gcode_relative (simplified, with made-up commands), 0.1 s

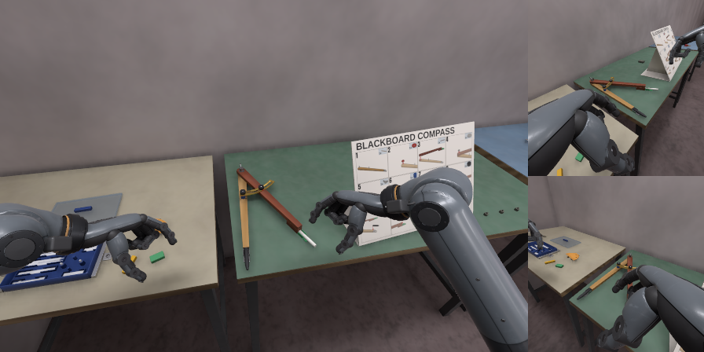R 438 -214 181, -12 48 -87, 97 25 0, 46, tips 16 3 124, 27 89 125, 6 44 74, -13 40 67. L 450 150 172, -25 -44 -86, -87 50 0, 46, tips 17 -4 124, 27 -88 125, 6 -44 75, -13 -40 66. Base. Head -10 39. Camera 134 -16 611, 76 -14 -64, -18 -98 0

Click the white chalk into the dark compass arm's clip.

M2
